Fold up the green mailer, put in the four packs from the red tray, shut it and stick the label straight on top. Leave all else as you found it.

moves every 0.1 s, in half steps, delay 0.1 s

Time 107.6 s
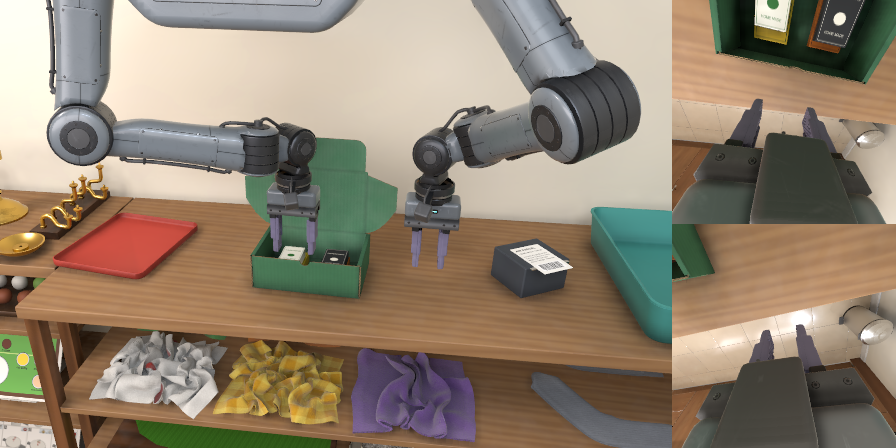C526 R546636479500600500599500484034e573545406 L483641501500600499599500483059e400573474

B472491500
B486495500
hold
hold
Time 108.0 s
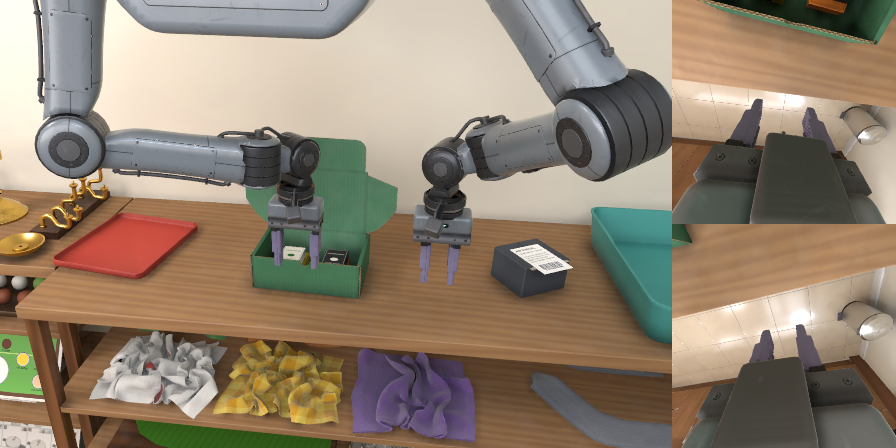C526 R548636471500600500599500484034e574545398 L485641493500600500599500483059e402573466

hold
hold
hold
hold
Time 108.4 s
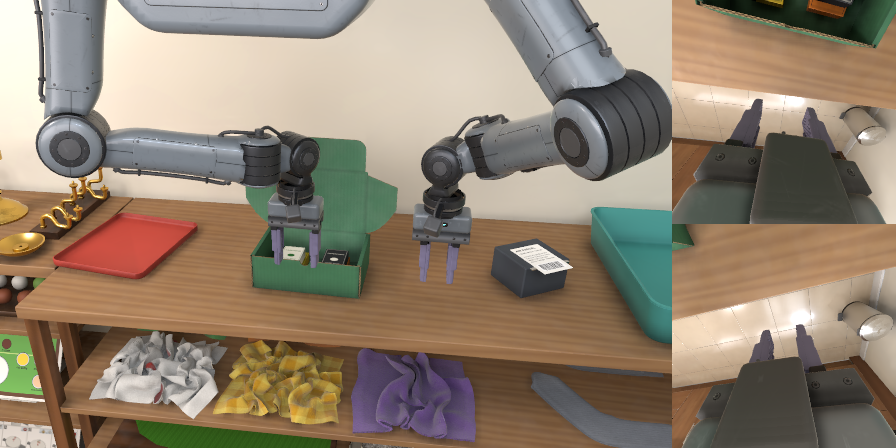C526 R548636472500600500599500484034e574545398 L484641494500600500599500483059e402573466

R494498510504496500500 L508498502502500494500
R487494521508492502500 L516496505505500486500
R480488537512484503500 L528494509507500478500
R472486551516478503500 L535494512511500469500
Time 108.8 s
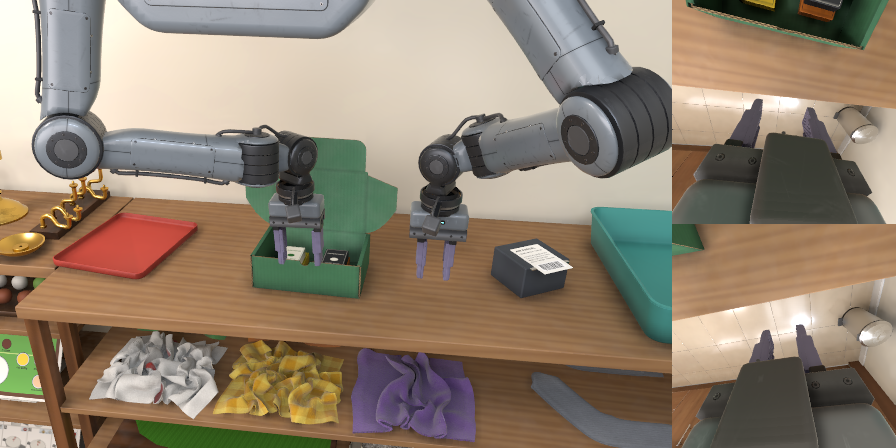C526 R545635476499600506600502491034e577545400 L488640495510599503598491483059e402572460

R469484560518476505500 L537492514512500465500
R465484560520476505500 L531490517514502467497
R467482560520476505500 L515488527517508469500
R467482560520476505500 L492488534519512473494
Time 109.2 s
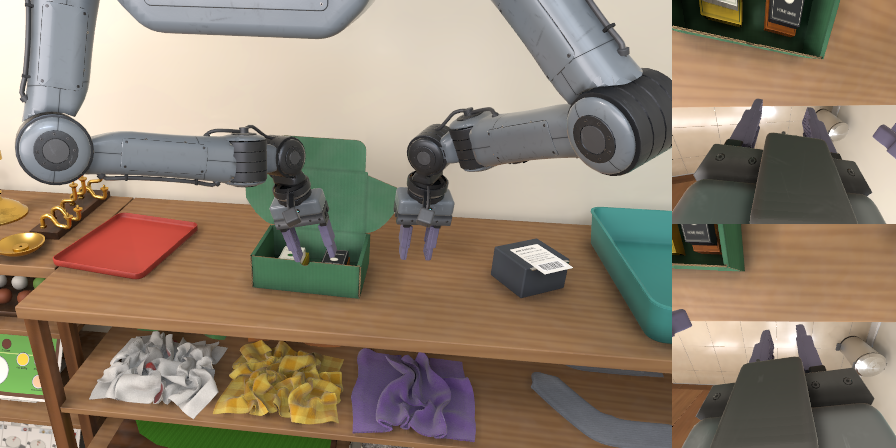C526 R539632487494598518600505508034e581546405 L494639498531594511594472480059e402569447

R465482560520476505500 L454490542519520485500
R465482560520476505500 L424492550522526497491
R465482562520476505500 L408492554524526503500
R467482558518476505500 L406494551522526505496
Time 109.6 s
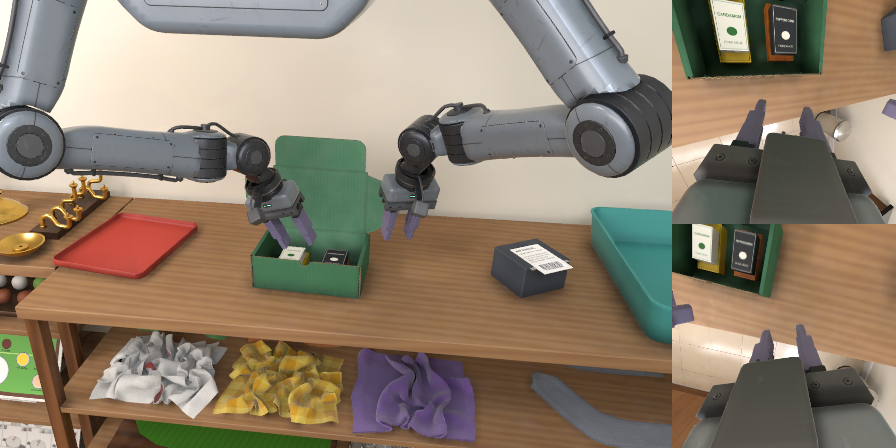C526 R531628501486594531596505527034e584549411 L483637508542589519586468460050e394565442

R469480556518476505500 L408494550522528505500
R471478557518474505500 L410492554522528505496
R473476555516474507500 L408494552522526505500
R477474553514472507500 L412492552522526505497
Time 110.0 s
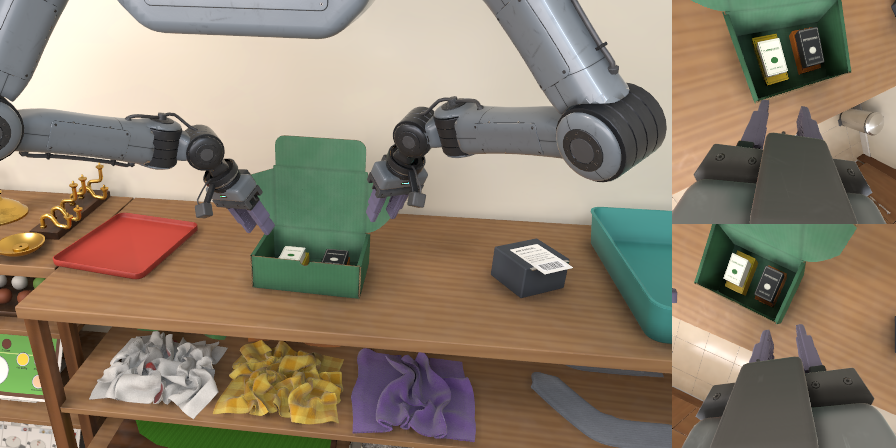C526 R524623513476589540589504546034e584553418 L462635519543587526577480439042e377560447

R482474551512472505500 L420490552520530503500
R484472551510472506500 L433488555518532503500
R488470549510470508500 L446486553514532503500
R492468544508470508500 L462482552512532501497
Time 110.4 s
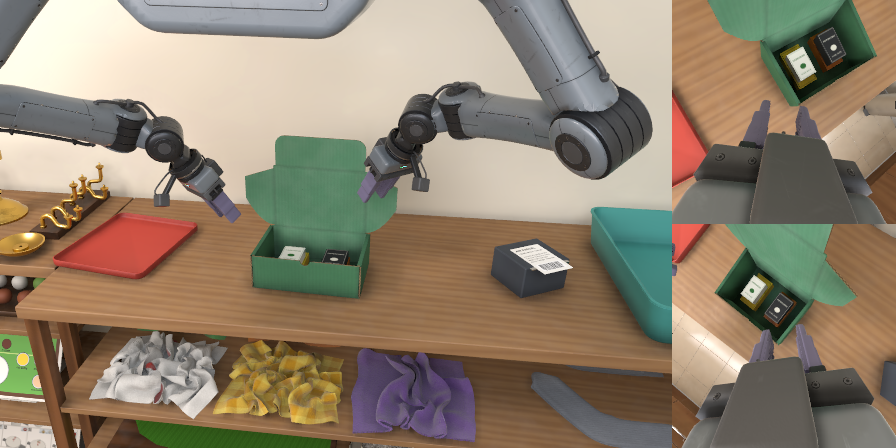C526 R520616526461582541575503566034e587556432 L444632532547584528558494419039e361552460

R496468542506470506500 L478480549508534502500
R498466542506470506500 L488480549506536502500
R502464540504470506500 L498478548504536502500
R506464536502468504500 L506476546502536502500
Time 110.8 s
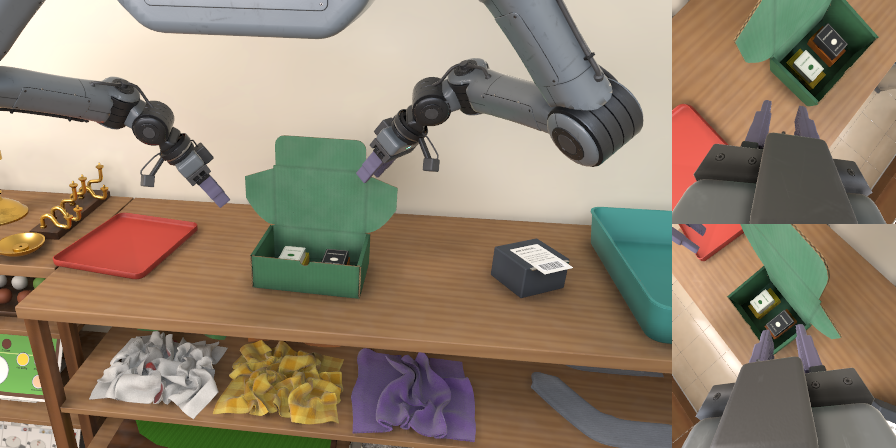C526 R519609535449579534558502582034e591556446 L441627543553583519534499406036e357550475

R508464536502468504500 L514474545500536502500
R508464536500470506500 L518474545498536500500
R508464536500470506500e516478575 L520474543498536500500
R506464536502468504500e520468579 L520476543498536502500
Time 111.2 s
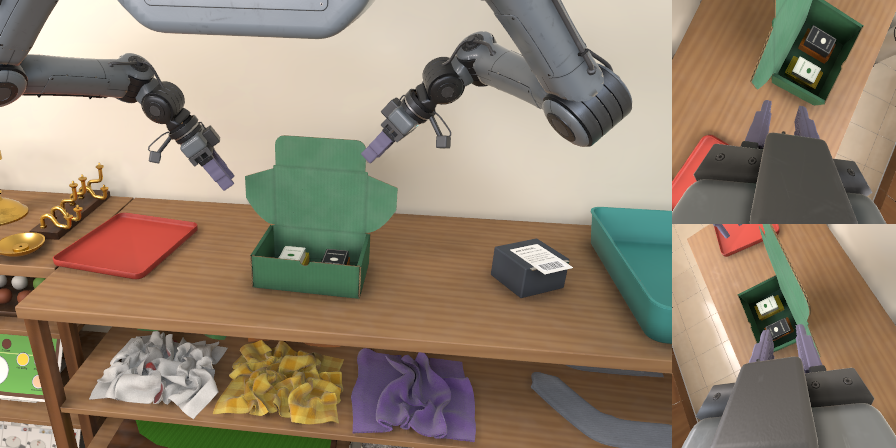C526 R521601543439576522537503593034e594553462 L445622553555583503507499400036e362551493

R506470540502470504500e516464581 L524478545498536502500
R502478542500472504500e508466580 L524482547498532502500e537480596
R494494534500482502500e501474560 L524496539498522502500e528474581
R487510527e498484536 L518510531498512500500e523482553
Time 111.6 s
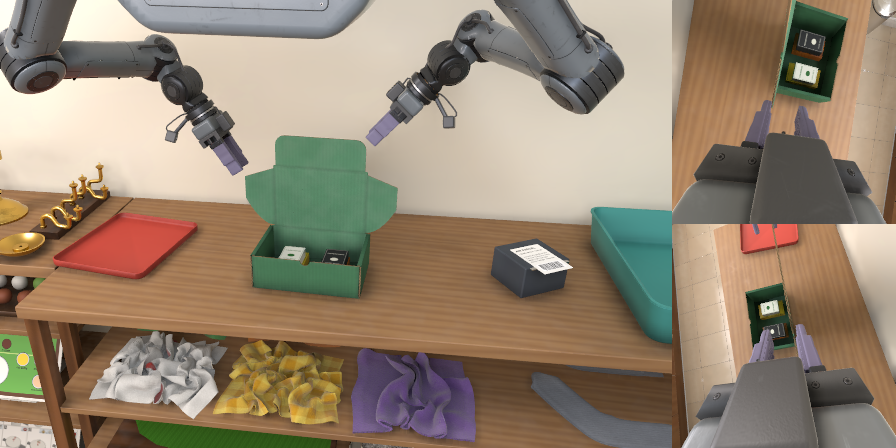C526 R521596552434575510518502598034e596546478 L450618563553584490484498401036e370548512

R490512510e499494516 L513512511e513494525
L504504504500500500500
hold
hold
R488514503502500500500 L508514500
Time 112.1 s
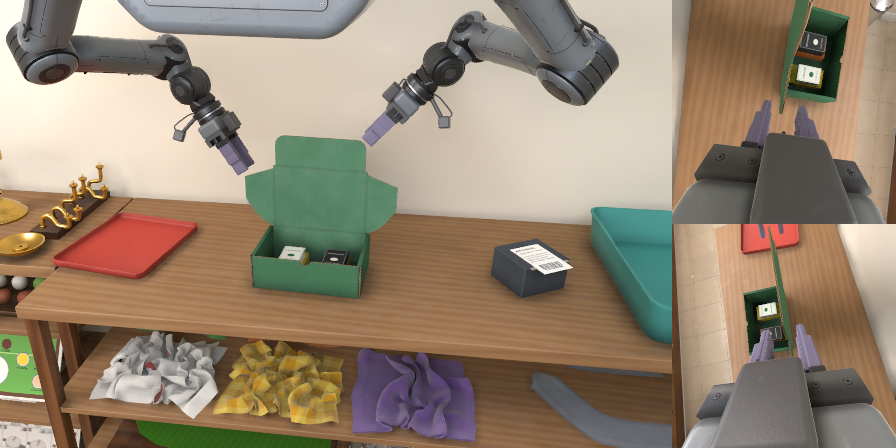C526 R520598553434575510517503598034e596545480 L451620564553584488482497402036e372547516

R476528503504500500500 L516526499
R472532503506500500500 L520532495
R476528503 L520528497500498500500
R484518501502500500500 L512518499
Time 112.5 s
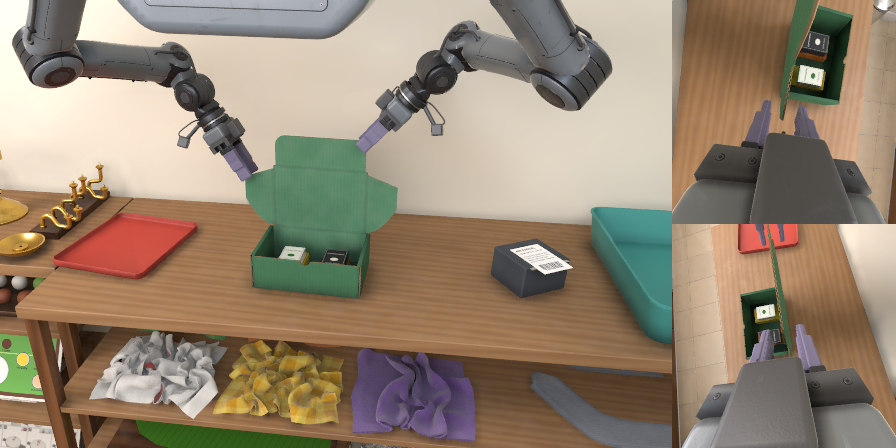C526 R515603554434574512517500598034e592548480 L455625564553584488483497402036e376550516

L502506500
hold
R502500500500500500465 L500500500500500500464
hold
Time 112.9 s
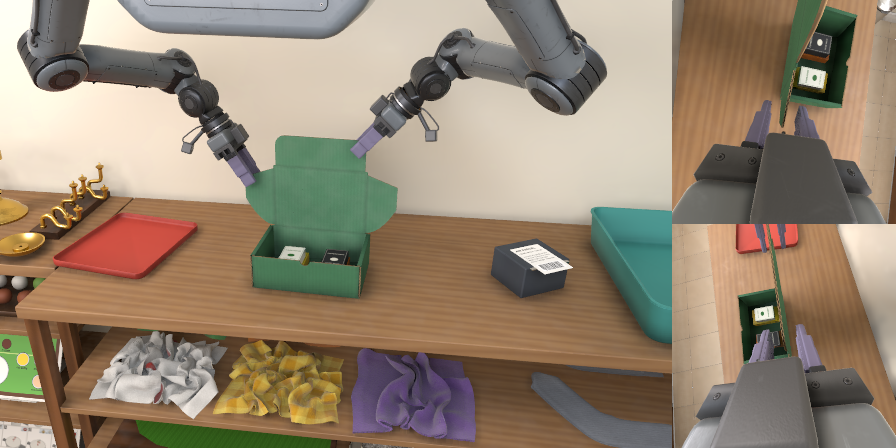C526 R514605554434574512517499598034e592549480 L456627564553584488483497401036e376550516

hold
hold
hold
hold
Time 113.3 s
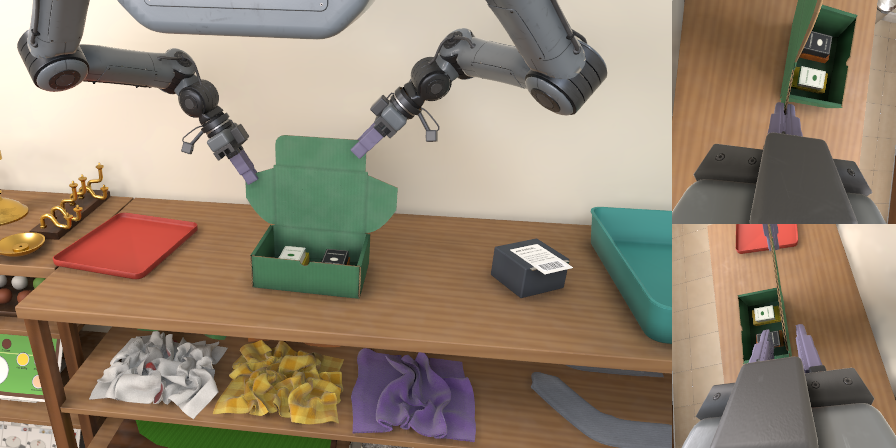C526 R514605554434574512517499598034e592549480 L456627564553584488483497401002e376550516

hold
hold
hold
hold
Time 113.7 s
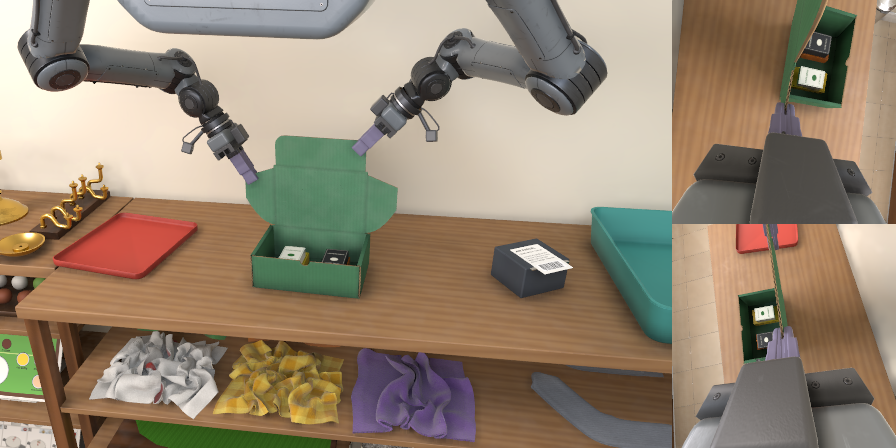C526 R514605554434574512517499598002e592549480 L456627564553584488483497401002e376550516

R500498500502498500500
R498498496510498500500
R498500490520500497500
R497502482528500495500
R497502480534498494500
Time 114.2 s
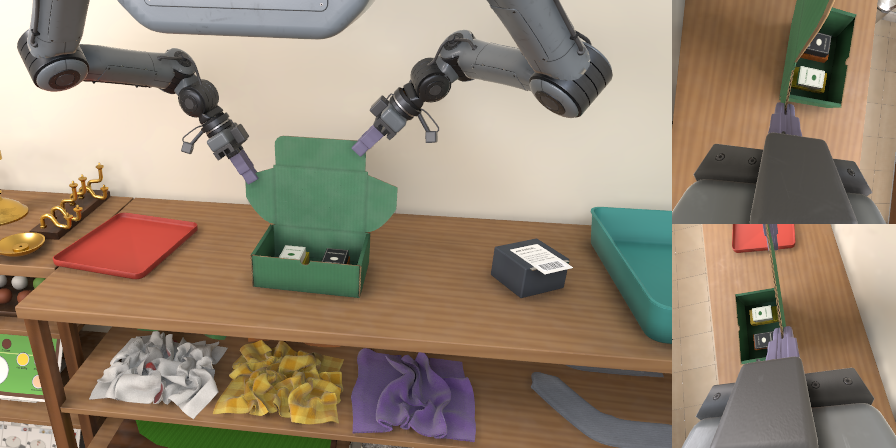C526 R514605553435574518517492598002e594549476 L456627564553584489483498402002e376550516

R495504480536498494500
R495504480538498494500
R495506482538498494500
R497506482538496494500
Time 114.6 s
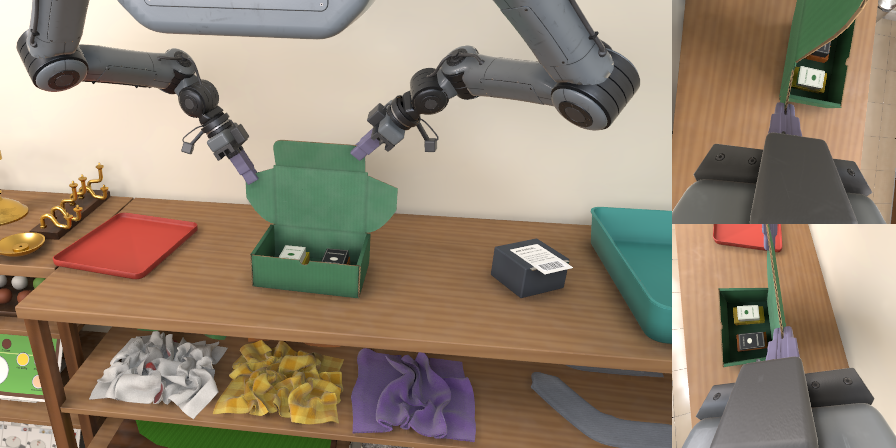C526 R513605549440569540517462591002e598550457 L456627564553584489482498402002e376550515

R497508484538496494500
R495510484540496494500
R495510486540496494500
R497510486538496494500
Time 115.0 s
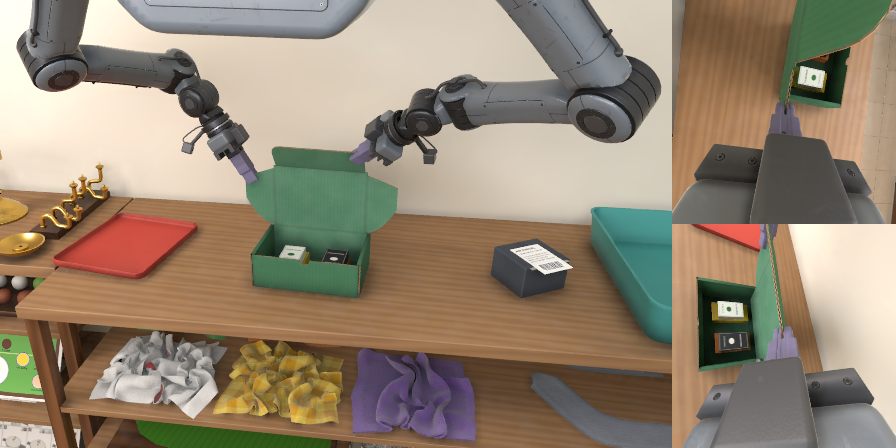C526 R513607546443558559514437576002e597550444 L456627564553584489482498402002e376550515

R497512488538496494500
R497512488538496494500
R495514488538498494500
R495514488540498494500
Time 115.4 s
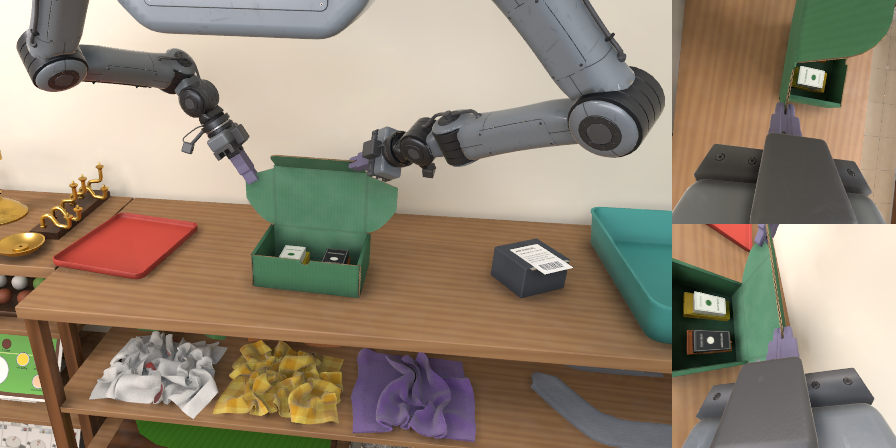C526 R512610543445542573510417555002e593553436 L456627564553584489482498402002e376550515

R496516490540496494500
R498516492538496494500
R498516494538496492500
R498516494536498492500
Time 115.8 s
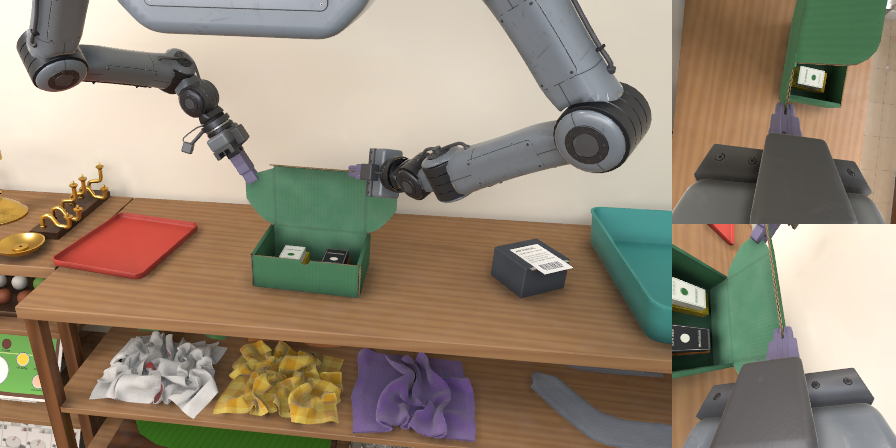C526 R512613542447521582506404529002e586557433 L456627564553584489483498402002e376550515

R498516494536498494500
R498516496538498494500
R498518498538498492500
R498516498538498492500
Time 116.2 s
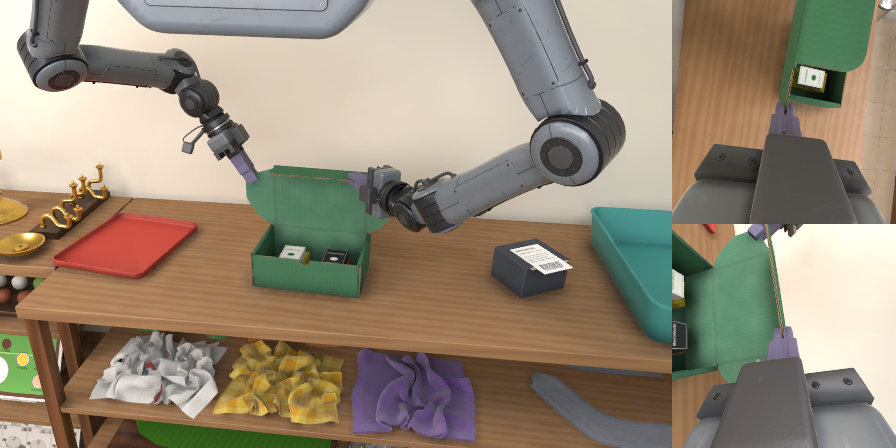C526 R512616541448500585501400500002e578563435 L456627564553584489483498402002e376550515

R498516500538498492500
R498516502536498494500
R498514502530498495500
R498510502522498495526
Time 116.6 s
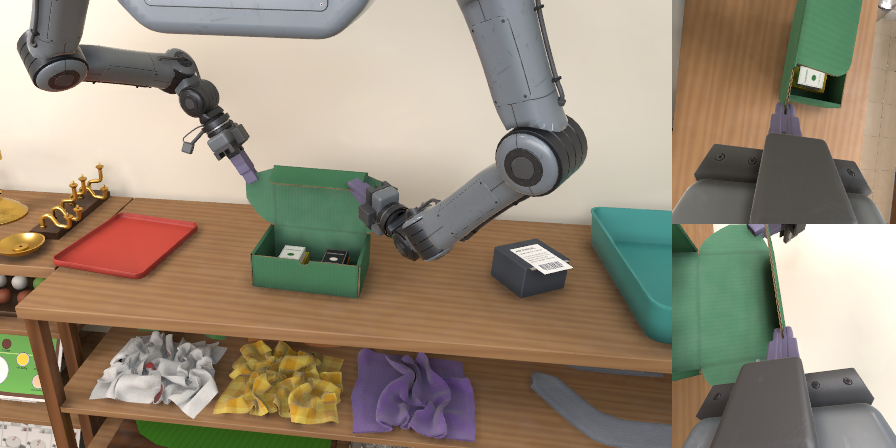C526 R512619541447481583496403476002e571567440 L456627564553584489483498402002e376550515

hold
hold
R500500498500498500500
hold
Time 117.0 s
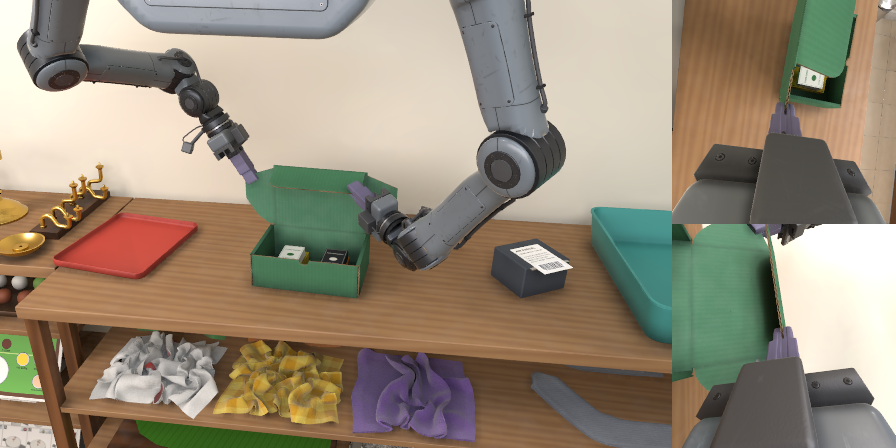C526 R512621542446475581494406466007e567569443 L456627564553584489483498401002e376550516

L500500498498500500500
hold
hold
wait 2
R507500488494500500503
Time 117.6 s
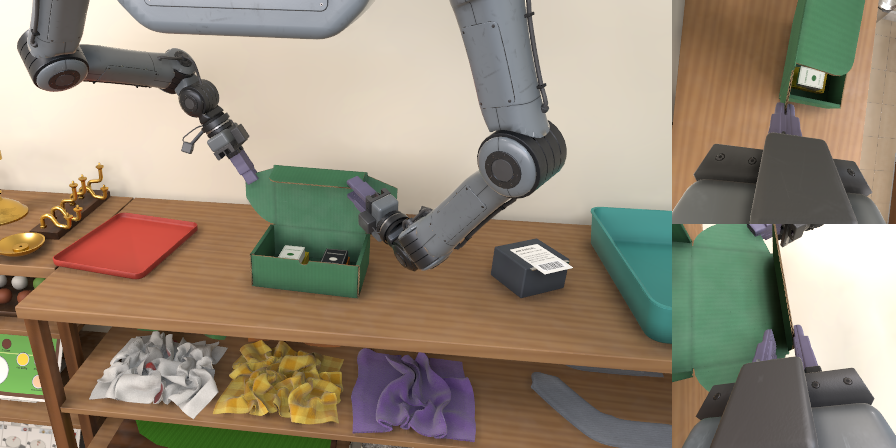C526 R512621542446474580494406466028e567569443 L456627564553584489483498401002e376550516

R517500475486500503507
R528498461474500503500
R532496456468502506500 L500500500
R531494469464502506500
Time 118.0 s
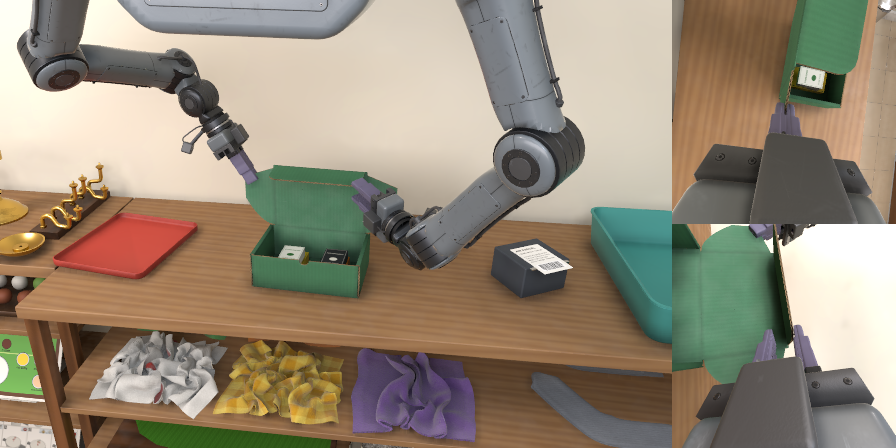C526 R516620536446485583496402480031e576563433 L456627564553584489483497401002e376550516

R523492489464502504500
R522492501464502504500
R520492503464502504500
R520492501464502504500
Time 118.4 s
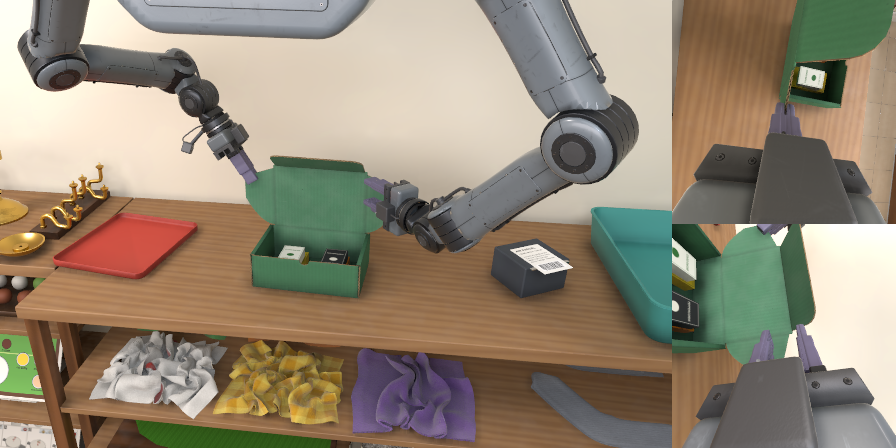C526 R521619533448507585500400508035e587555428 L456627564553584488483497401002e376550516

R520492501464502504500
R520492501464504504500
R520494501464504504500
R520494501464502504500
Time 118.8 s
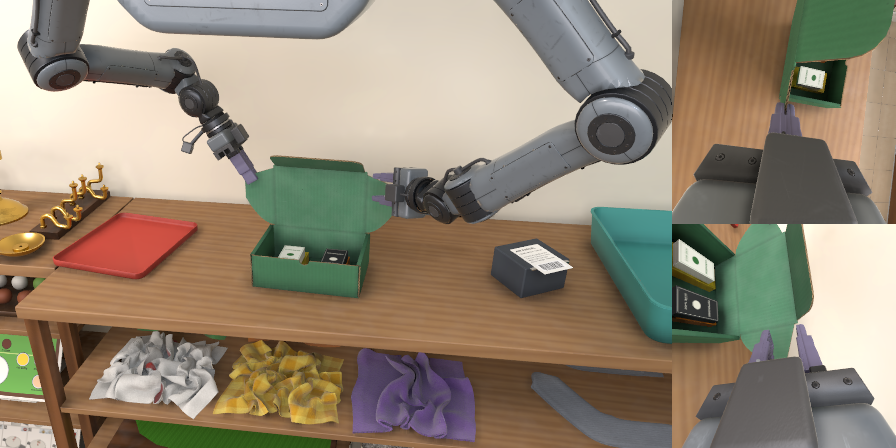C526 R526617533450528582503406535035e595548428 L456627564553584488483497401002e376550516

R520494503464502504500
R518494505464502504500
R516496507462502504500
R515498511462502504500
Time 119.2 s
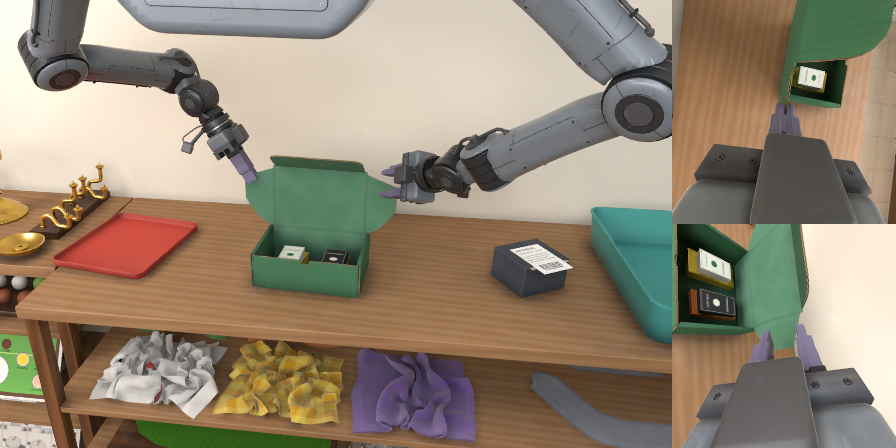C526 R530616534450549572507420559035e603541432 L456627564553584488483497401002e376550516

R515500513464502504500
R513500513464502504500
R513500515464502504500
R511502520464502504500
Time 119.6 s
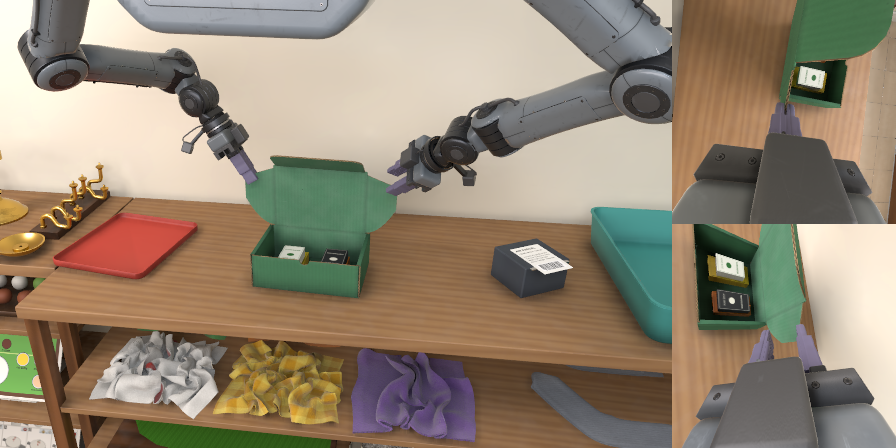C526 R533616536450563559510437577035e606539438 L456627564553584488483497401002e376550516

R511504521462502504500
R509504522462504504500
R509502522462504504500
R507504520462502504500
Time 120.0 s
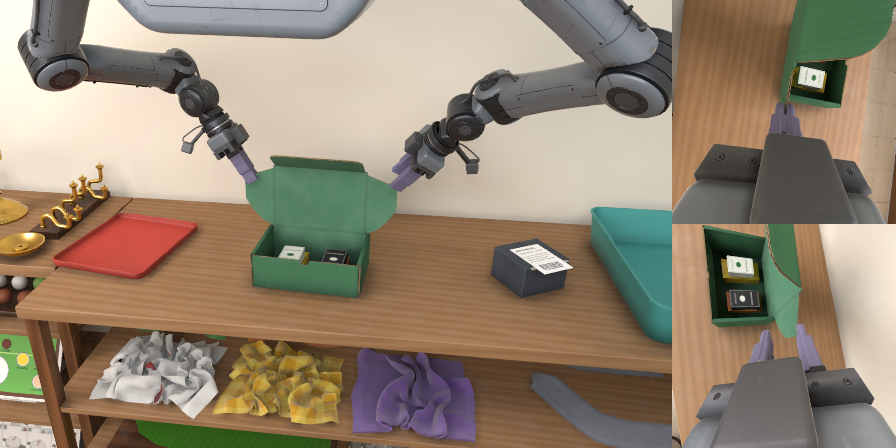C526 R535616542449577538514464592035e605542453 L456627564553584488483497401002e376550516

R509502522464500504500
R509502520462502504500
R507506520464502504500
R493524524472502503500
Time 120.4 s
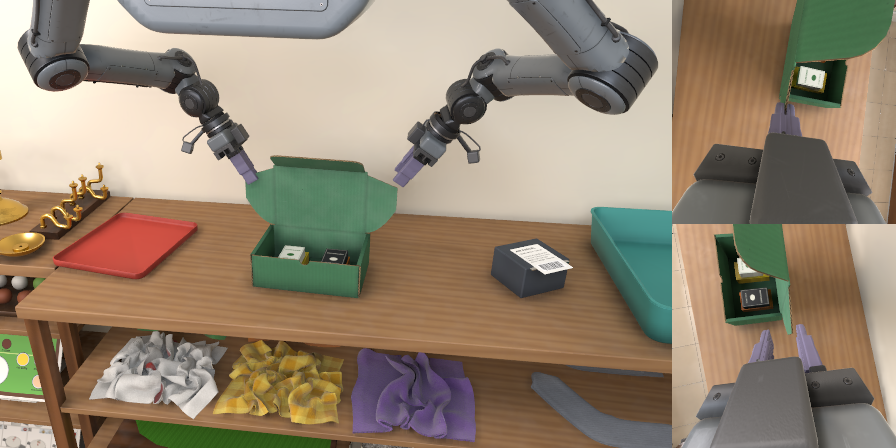C526 R537617546447583516517491598035e600545470 L456627564553584488483497401002e376550516

R479542525482500501500
R473546515490500500500
R478538507
R488522501
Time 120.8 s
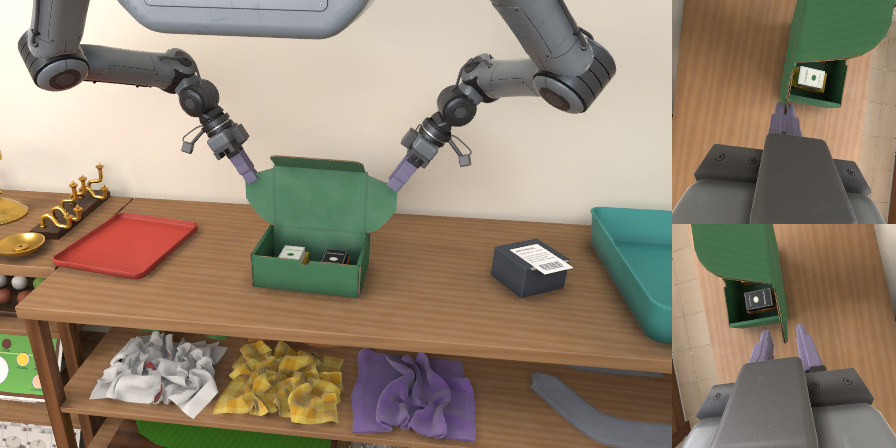C526 R533625551445583507517503598035e592549479 L456627564553584488483497401002e376550516

hold
hold
R502500500500500500465
hold
hold
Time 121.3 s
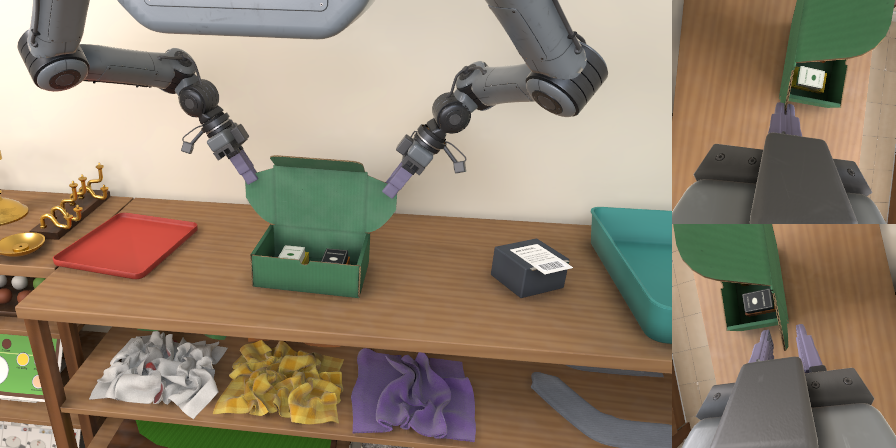C526 R532627551445584507517503598035e592549479 L456627564553584488483497401002e376550516

hold
hold
hold
R500500500
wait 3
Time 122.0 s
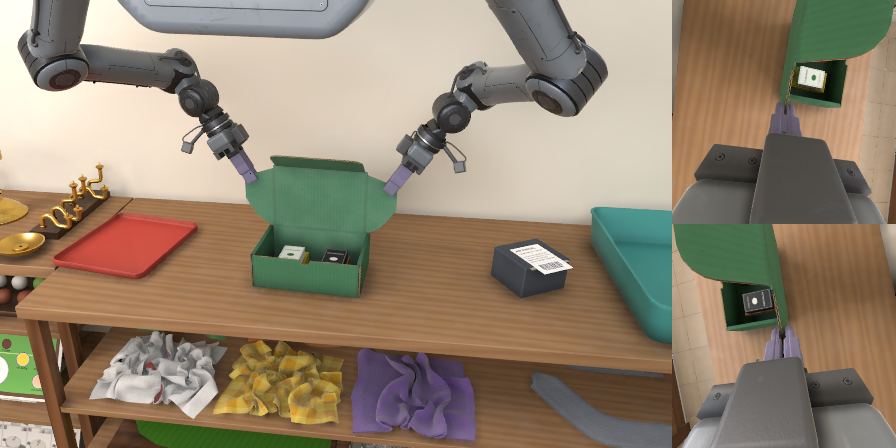C526 R532627551445584507517503598002e592549479 L456627564553584488483497401002e376550516

hold
hold
R500500496500508500500 L500498496502492500500
R498500490502518498500 L500500490502482500500
R495502484502526498500 L499500484504474500500
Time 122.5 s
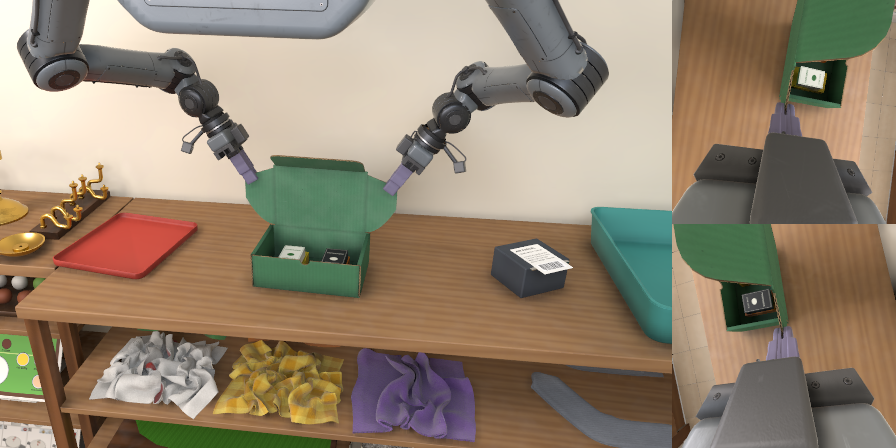C526 R532627550446584510521502598002e593550475 L456627564553584491487497401002e374551513

R493500482504532498500 L499500482504466500500
R493502482504536500500 L501500482504464498500
R491502482504536500500 L501500480506464498500
R491502482504536500500 L503500482506464498500
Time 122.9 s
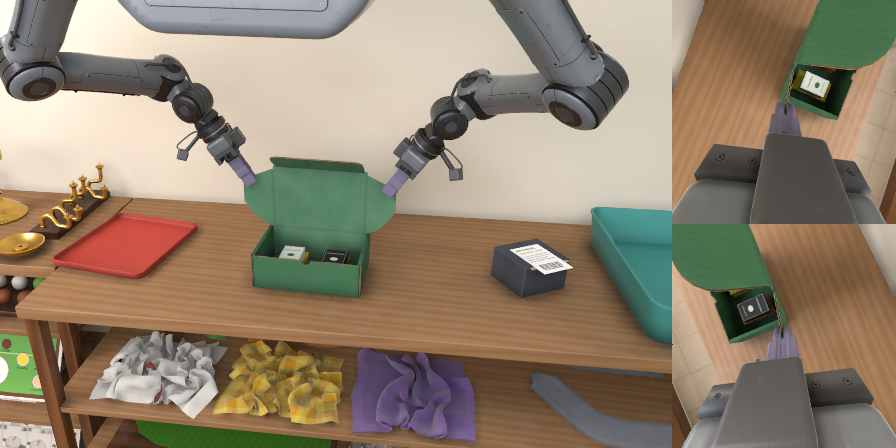C526 R531627547451584525545499589002e595551462 L455627560554584507512501401002e367553500

R489502482504536500500 L505502482504464498500
R489502484502536500500 L505502484504464498500
R487502487502536502500 L507502484504464498500
R487502489502536502500 L507502484504464498500
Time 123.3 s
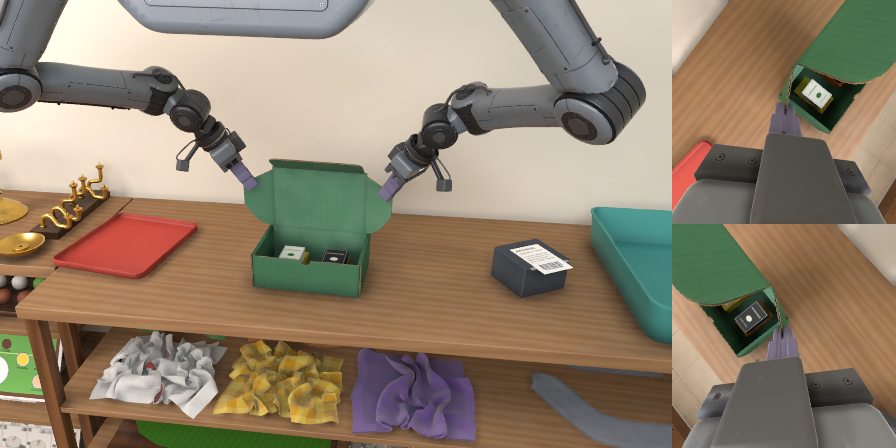C526 R529627543460582540567496574002e594553450 L456627556551583524539503408002e364555488

R487502489502536502500 L509502486504464498500
R485502489504536502500 L509502486504464496500
R485502489504536502500 L509502486504464496500
R484502491502534502500 L509502486504464496500
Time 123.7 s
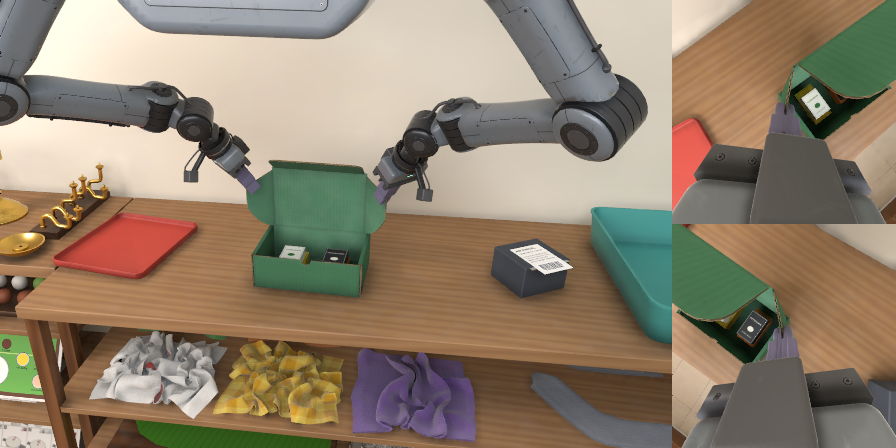C526 R526627540473581552585495552002e589556440 L458627552543581540563504423002e366558477

R484504493502534504500 L512502489504466496500
R486504493504536504500 L514502489504466496500
R484502493504536504500 L514502489504464496500
R484502495502534504500 L514502489502464496500
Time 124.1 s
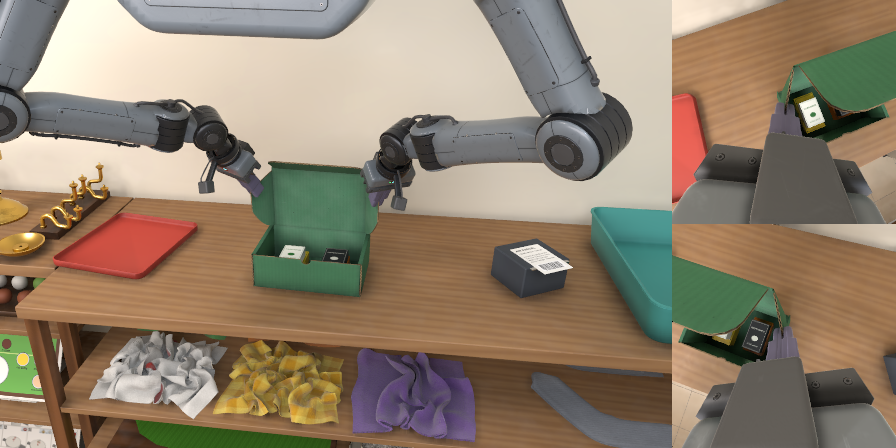C526 R523628538487579560596496526002e580561434 L460628549533579552582504443002e373562468

R484502497502534504500 L514502491502464496500
R484502497502536504500 L514502493502466496500
R484502499502536504500e444526509 L514502495502466496500
R484502499504534504500 L514502495504466496500
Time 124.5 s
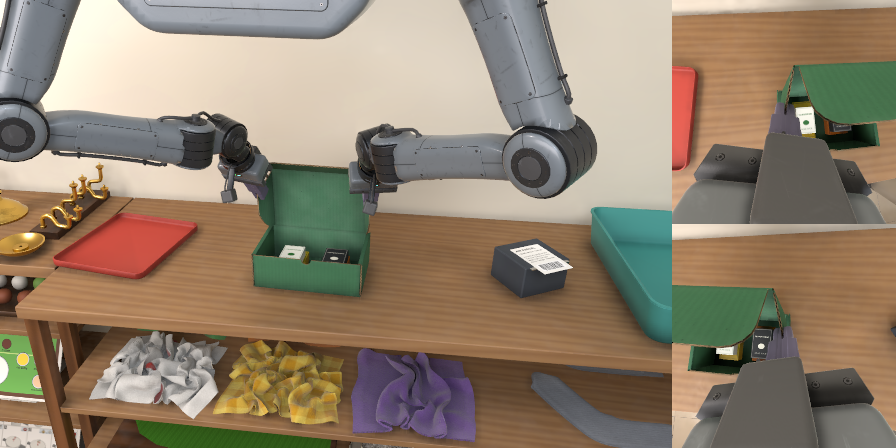C526 R520628537502578563600498499002e568567434 L463628547520578560594502467002e384567463

R486504497508534504500 L514504493506466494500
R486508491514532503500 L511508485514468493500
R487514485522526503500 L507512480520474493500
R491518478528516501500 L503518476526484493500e517500477
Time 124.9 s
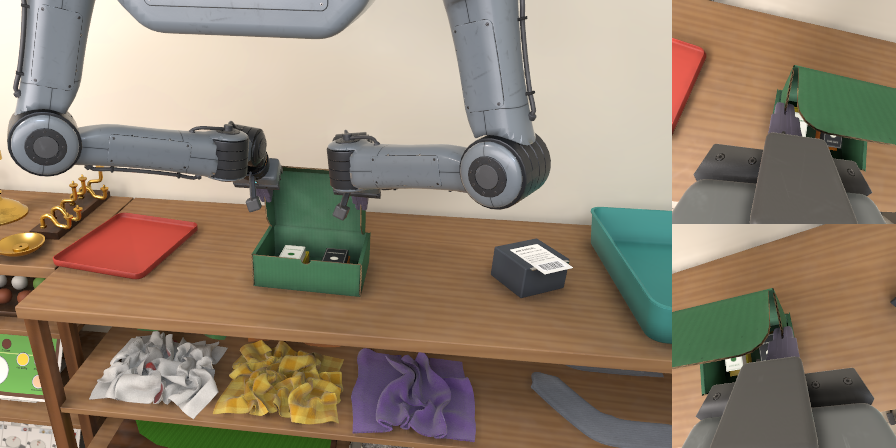C526 R516630536516572568597502475002e555571433 L466630545507572569600498491002e396571458

R493522474532508496500 L497522474532492492500
R495526474534504494500 L495526474534496492500
R497528474536502494500 L495528474536498494500
R499530476536500494500 L495530476536500494500
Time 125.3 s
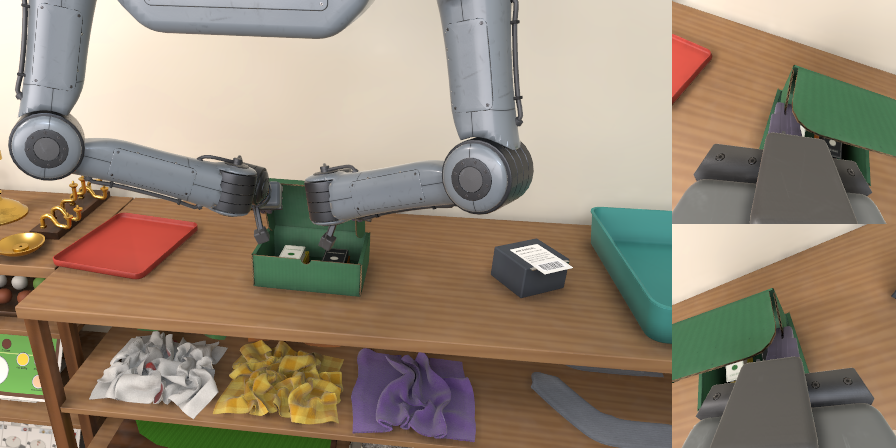C526 R515634531522555580595505470002e552570430 L465634540507555583600494496002e397570455

R499530478534500494500 L495532478534500494500
R499532482534502494500 L495532482534498494500
R497532484534502496500 L495532484534498492517
R499526488528500497500 L496528490528498495500
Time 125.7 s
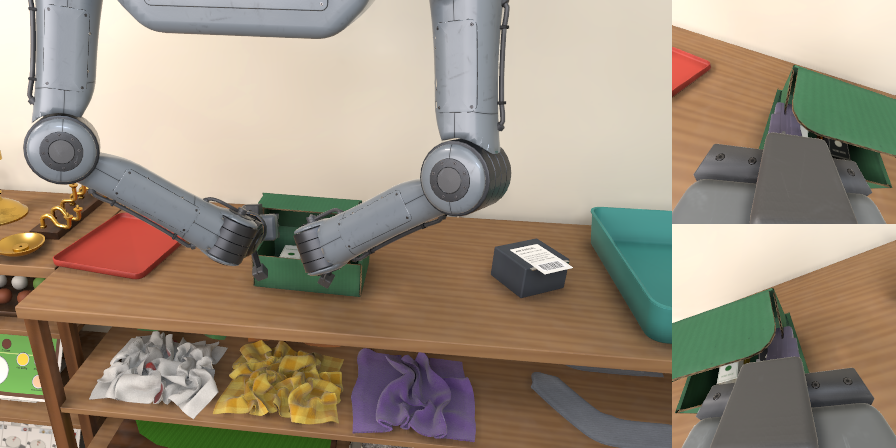C526 R514641526524527593596509473002e539572432 L464641535509527596599491493002e409572453

R500520492520500497500 L498522492520498497500
R500512496510502500500 L500512496510498498500
hold
R500500498500500500500
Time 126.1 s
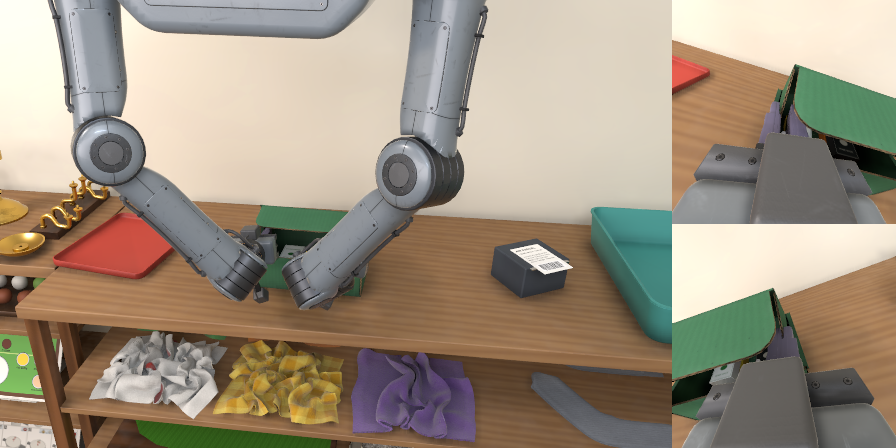C526 R514645525524515596596511474002e530573436 L464645533509514599599490492019e419572454

hold
hold
hold
L495498482500506504500
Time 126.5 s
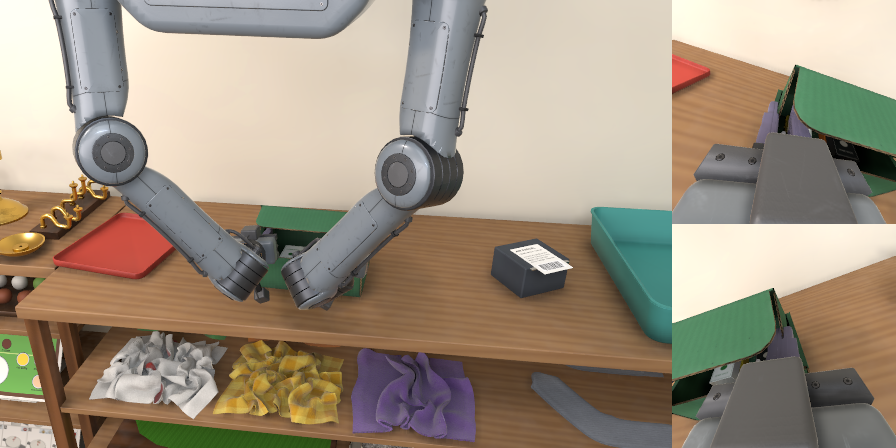C526 R514645525524515596596510474002e531573435 L464645533509514599599490493019e419572454

L486494469500512510503
L471492473497520516500
L463490490493526518506
L456490496491530518500e365480528
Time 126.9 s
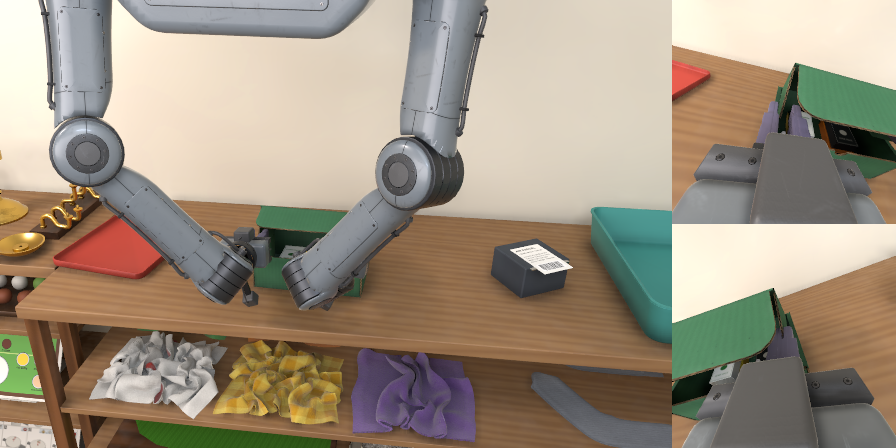C526 R514645524524515596596510474002e531573435 L460644528519517597598498481019e401571452

L458488498489532519509e370470540
L462488500489532519500
L468486502489532519505
L478484503489532519500
